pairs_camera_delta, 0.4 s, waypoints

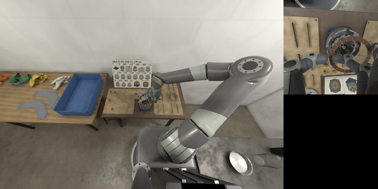R 85 51 861, -11 54 84, -99 -9 -7, 8, tips 0 -19 157, 30 107 170, 0 13 160, -30 108 170. Camera 874, 0 -55 -84

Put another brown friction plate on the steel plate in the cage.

position x=+0 y=+16 z=+24 rotation rx=+1.2 ry=-0.8 rz=-1.2 grip=-8 thumb thumb_x=+0 thumb_y=+2 thumb_z=-1 index index_x=+0 index_y=-2 index_z=+1 middle middle_x=+0 middle_y=-3 middle_z=-2 ring ring_x=+0 ring_y=-3 ring_z=+2
